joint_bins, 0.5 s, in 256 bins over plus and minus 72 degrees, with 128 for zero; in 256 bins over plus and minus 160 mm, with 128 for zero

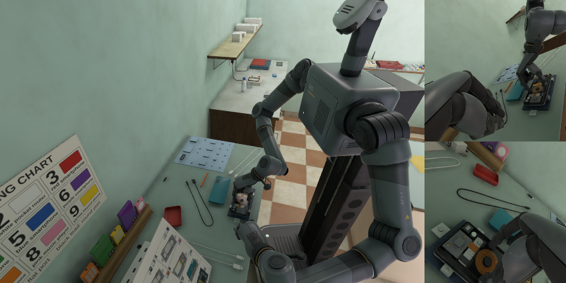R joints 30 27 -90 107 -6 -88 112, 378 27 858, 0 7 -100, 97 -24 -2, 27, tips 17 16 126, 26 75 128, 6 44 70, -13 40 62. L joints -12 35 12 90 -81 84 93, 406 284 981, 8 -43 -90, -34 84 -43, 0, tips 16 -41 123, 24 -52 125, 6 -51 125, -13 -52 121. Torso joints 796. Base. Camera 530 686 1687, -3 -80 -60, -100 6 -3

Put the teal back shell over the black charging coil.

133 137 138 139 138 122 120 157 128 121 127 128 135 126 128 128 132 128 128 132 128 128 128 128 128 128 128 0 128 128 128 128 128 128 128 128 128 128 128 128 128 128 128 128
